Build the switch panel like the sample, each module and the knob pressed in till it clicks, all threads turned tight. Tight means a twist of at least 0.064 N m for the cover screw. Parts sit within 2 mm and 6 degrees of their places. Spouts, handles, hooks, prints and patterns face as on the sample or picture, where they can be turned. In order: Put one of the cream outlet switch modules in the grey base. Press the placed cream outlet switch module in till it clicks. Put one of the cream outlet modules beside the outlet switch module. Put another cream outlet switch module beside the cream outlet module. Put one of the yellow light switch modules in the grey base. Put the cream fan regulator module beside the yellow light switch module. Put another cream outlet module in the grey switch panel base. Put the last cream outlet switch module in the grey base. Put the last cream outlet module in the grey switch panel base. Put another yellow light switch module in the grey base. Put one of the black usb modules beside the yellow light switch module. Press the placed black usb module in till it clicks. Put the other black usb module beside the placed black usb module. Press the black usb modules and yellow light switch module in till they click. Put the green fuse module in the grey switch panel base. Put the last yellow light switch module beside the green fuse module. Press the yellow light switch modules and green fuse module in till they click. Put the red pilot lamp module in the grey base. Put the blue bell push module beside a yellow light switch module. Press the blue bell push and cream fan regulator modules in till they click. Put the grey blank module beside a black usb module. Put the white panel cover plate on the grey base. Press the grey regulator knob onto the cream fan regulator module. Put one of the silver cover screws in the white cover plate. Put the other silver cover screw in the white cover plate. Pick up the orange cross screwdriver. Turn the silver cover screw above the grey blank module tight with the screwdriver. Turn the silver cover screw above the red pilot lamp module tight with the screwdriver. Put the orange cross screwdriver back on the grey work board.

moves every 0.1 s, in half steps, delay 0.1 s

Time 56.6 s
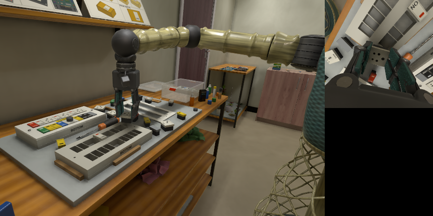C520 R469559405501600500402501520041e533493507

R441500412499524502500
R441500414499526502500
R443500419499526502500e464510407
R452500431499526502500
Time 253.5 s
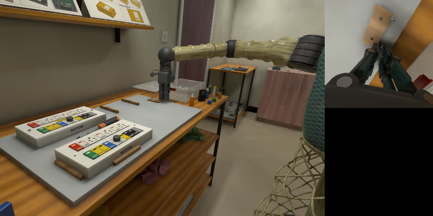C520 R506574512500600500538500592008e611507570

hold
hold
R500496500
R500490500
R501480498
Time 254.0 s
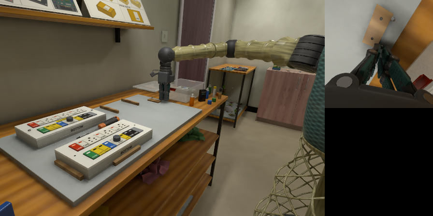C520 R506574512500600500538500592007e612507570

R501472498
R501470498
R501470496
R498462489500504500500
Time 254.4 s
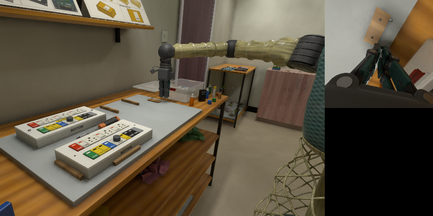C520 R506569512500600500538500592007e612507571

R491456476500510500500
R484470454500516500500
R476492435500520500500
R470500416500522500500
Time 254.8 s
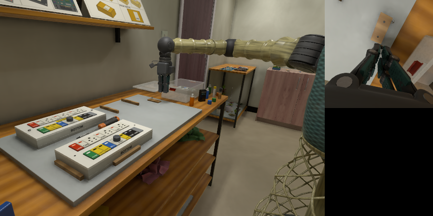C520 R504562507500600500545500589007e608505569

R465500404500522500500
R463498399500522500500e416480463
R461498396500522500500e415484458
R463500399500522500500e418484455
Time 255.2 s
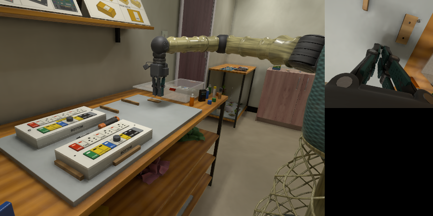C520 R497562488500600500559500581007e591500562

R462498400499522502500e421482452
R463500403499522502500e423484448
R462500400499522502500e424484444
R463498399499522502500e422488437
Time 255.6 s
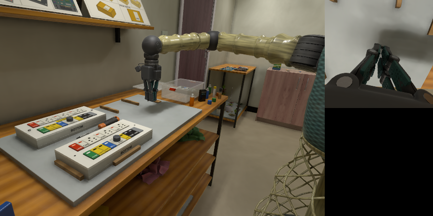C520 R489562466500600500572500569007e573496551

R463498399499522502500
R463498399499522502500
R463500399500522500500
R463500399500522500500
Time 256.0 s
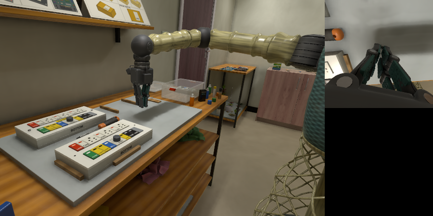C520 R480562443500600500583500556007e556493537

R462498400499522502500
R464498401499522502500e444498424
R464498401499522502500
R463500399499522502500
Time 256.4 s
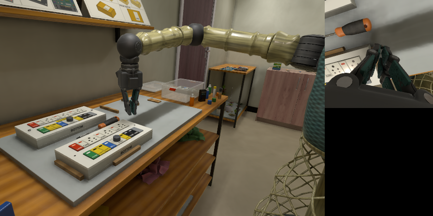C520 R472562421501600500591499541007e541491519

R461498398499522502500
R462500400499522502500
R464500401499522502500e458502407
R464500401501522503500e461508404
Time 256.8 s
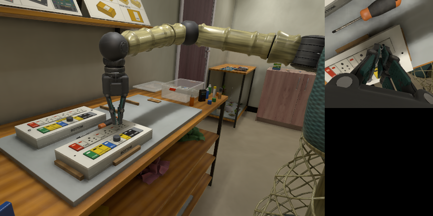C520 R463562396500600500597500523007e528490493

R464500401501522503500e466504402
R462498400499522502500
R462498400499522502500
R463498403499522502500
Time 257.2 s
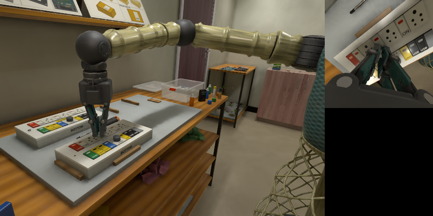C520 R456562377500600500600500508007e522490476

R465500406499522502500
R470500420499522502500
R476500439499522502500
R484502461499518502500
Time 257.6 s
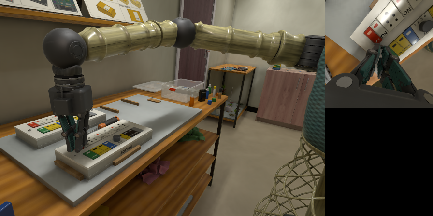C520 R448562357501600500600499491007e519491454

R491506478499512502500
R495506490
hold
hold
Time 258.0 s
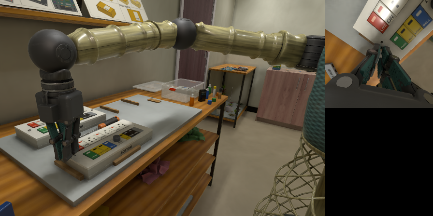C520 R446563351500600500598500482007e518492446

hold
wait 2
R501500503
hold
hold
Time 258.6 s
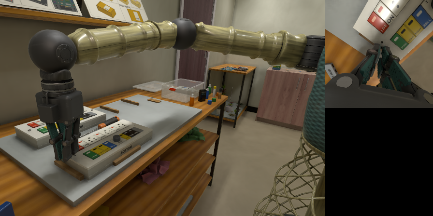C520 R446563351500600500598500482007e518492447

hold
R501502503
R502504507
R501504509
R501502504
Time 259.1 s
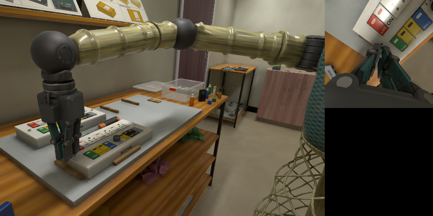C520 R446564352500600500598500482007e518493448

R502502501
R501504498
R500508500
R500510500
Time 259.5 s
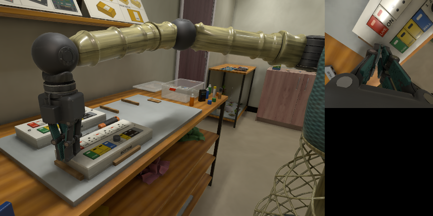C520 R446565352500600500598500482007e518493448

R500508500
hold
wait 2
R503502499
R503504499
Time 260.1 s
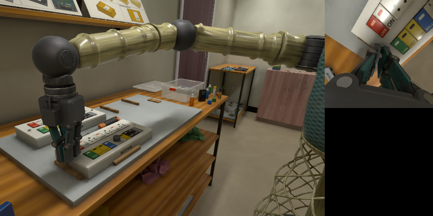C520 R446566353500600500598500482007e518494448

R500506500
R500506500
R500504500
hold
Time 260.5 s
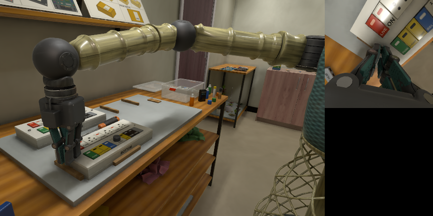C520 R446567352500600500598500482007e518494448

hold
R500502500
R500500500500500500510
R500500500500500500508
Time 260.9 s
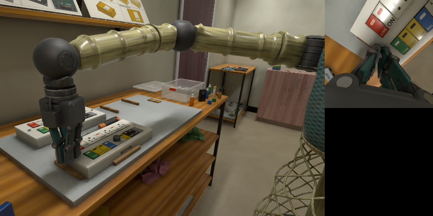C520 R446567352500600500598500482007e518494448

hold
hold
R500496500
R502488501
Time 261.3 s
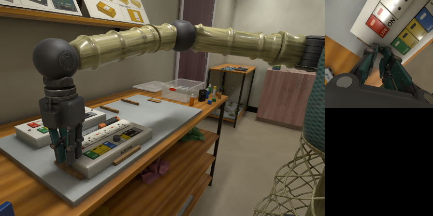C520 R446567352500600500598500482015e518494448

R502480501500500500507
R503484510500496500500
R507494522500490500500
R512498544500484500500e500506549
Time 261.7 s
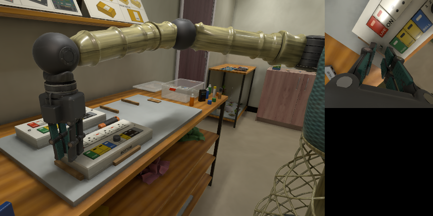C520 R446564353500600500599500483022e518492449

R518498565501480498500e505504572
R524500584501478498500
R528500596500478500500
R530500603500478500500
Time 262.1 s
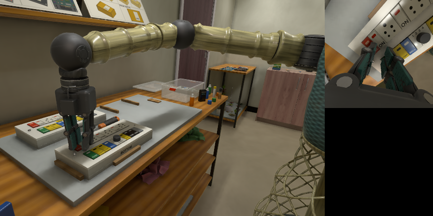C520 R450564367500600500600500497022e519492464

R530498603501478498500
R530498603501478498500
R531498601501478498500
R530500603501478498500e536506593
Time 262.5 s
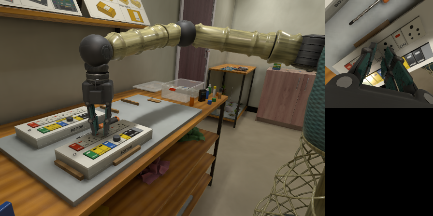C520 R456564389499600500599501514022e525491487

R530500603501478498500e540508592
R530500603501478498500e547504592
R531498601501478498500e550504589
R531498601501478498500
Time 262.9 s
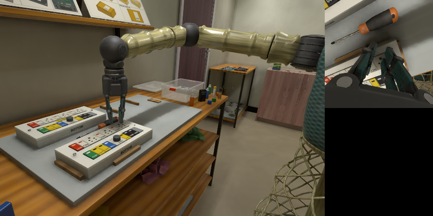C520 R463564412499600500595501531022e535491508

R531498601501478498500
R530500603501478498500
R530500603500478500500
R531498601500478500500
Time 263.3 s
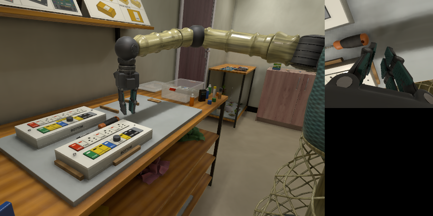C520 R469564435500600500589500546022e547492527

R531498601501478498500
R531500601501478498500e567514565
R531500601501478498500e566520561
R531498601500478500500
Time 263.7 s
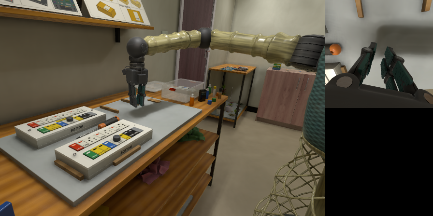C520 R476564458500600499579501561022e562494542

R529498601502478501500
R531498601503478499500
R531498601501478498500
R531500601500478500500
